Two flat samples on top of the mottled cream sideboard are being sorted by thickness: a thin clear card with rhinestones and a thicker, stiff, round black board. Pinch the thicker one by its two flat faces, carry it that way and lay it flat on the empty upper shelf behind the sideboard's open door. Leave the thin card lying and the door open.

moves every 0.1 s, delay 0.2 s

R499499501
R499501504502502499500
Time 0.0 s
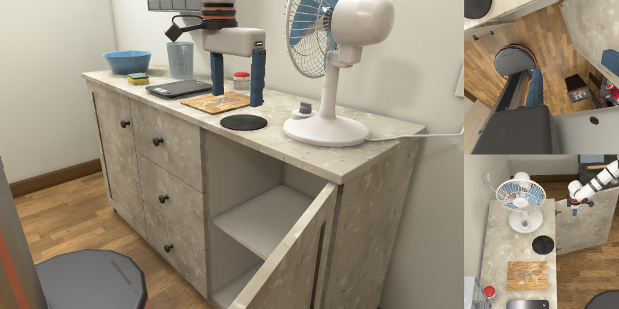C525 R497544410500600500568500427096e457450370

R500504509505506498500
R500507512508510497500
R500508515511512496500
R501508517512512495500
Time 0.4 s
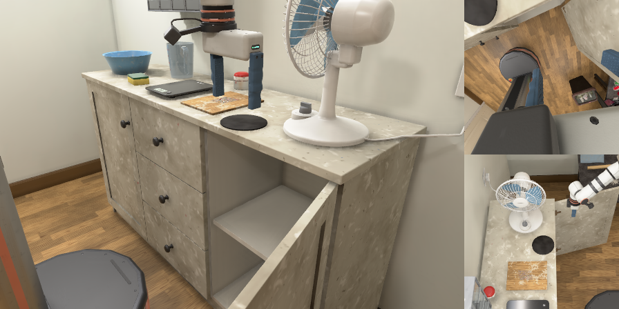C525 R497546413503600507561504421096e454454369

R501507517512512496500
R501507516513513496500
R500506515513513496500
R500505515512512497500
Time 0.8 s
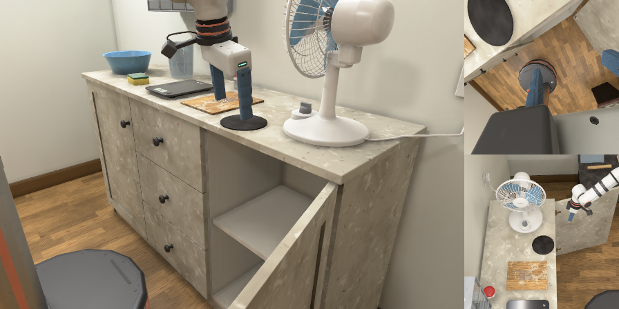C525 R497550420512596525546517413096e449459367

R501505515512512497500
R500504514513512497500
R500502513513512497500
R500502513513512497500
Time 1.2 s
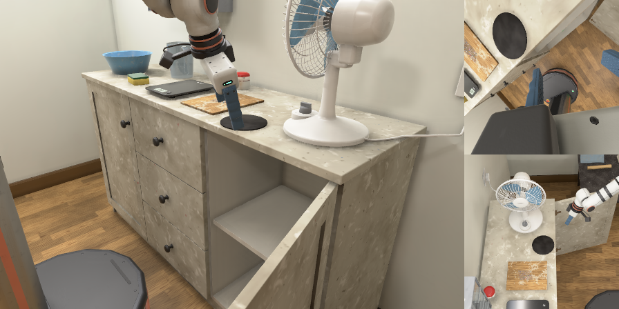C525 R498552426521589540530533410096e442467365

R499502513513512497500
R499501512513512498500
R500500511514511498500
R500499511514511498500
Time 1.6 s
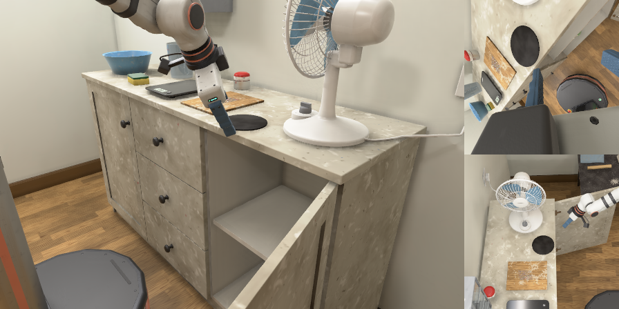C525 R497553432533579552515550415096e434475366

R499499511513512498500
R499499510513512498500
R499499510513511498500
R499499510514511498500
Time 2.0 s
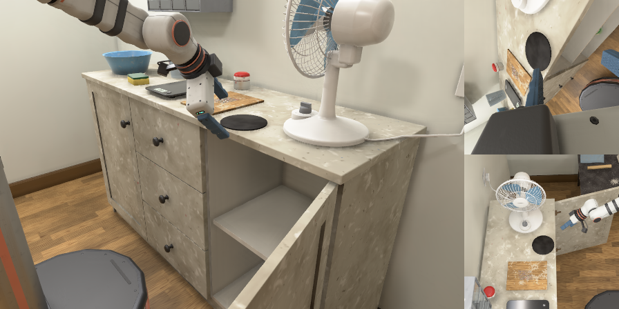C525 R497553436545566560502567426096e424483368

R499499510514511499500
R498499510514511499500
R498499510514511499500
R498499511514510499500
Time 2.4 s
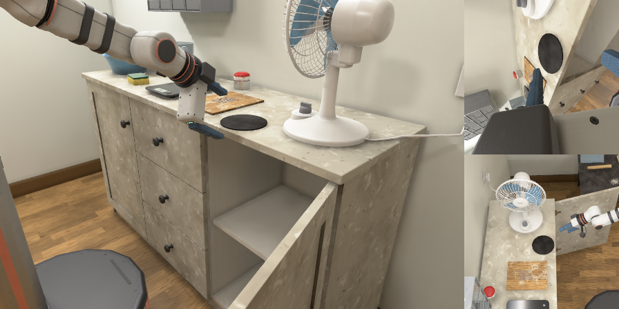C525 R497552440557551565491581443096e415491374

R498500511515509499500
R498500512515508499500
R497500512515508500500
R497500512514506501500
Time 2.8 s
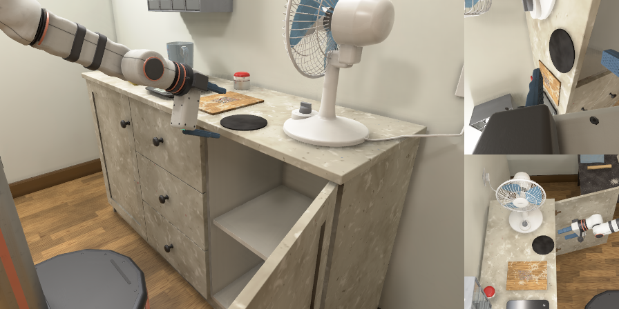C525 R496552445567535566486592465096e408497383

R496500510512504501500
R497500507508502500500
R499500503503501500500
hold
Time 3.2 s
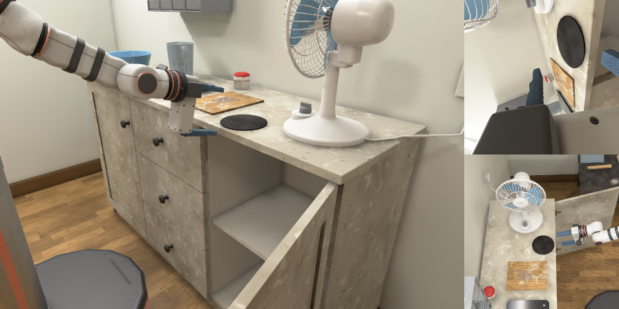C525 R495552449571524566483597483096e405500390

hold
R499501501
R499506501e500505500
R500513501e501514499
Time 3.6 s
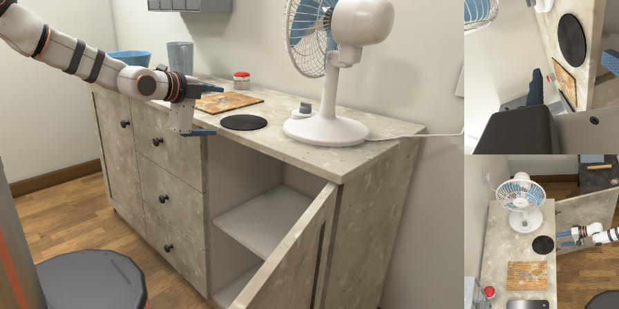C525 R495553449571524566482597484096e405501390

R500520501e501520500
R500525501e502522502
R500525501e502522503
R500521501e501520501
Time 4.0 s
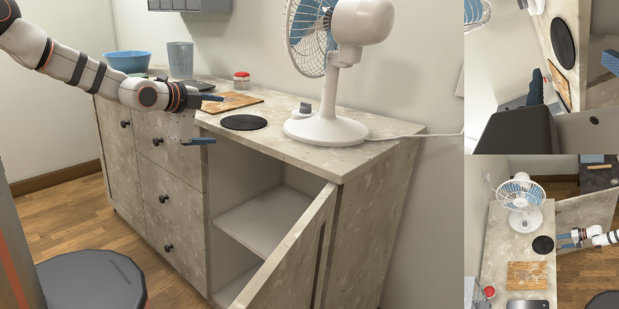C525 R495561449571524566482597484096e406509391

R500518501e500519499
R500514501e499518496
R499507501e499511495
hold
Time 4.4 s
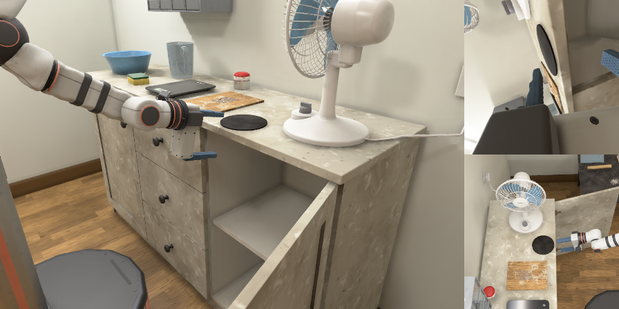C525 R495570449571524566482597484096e406517390

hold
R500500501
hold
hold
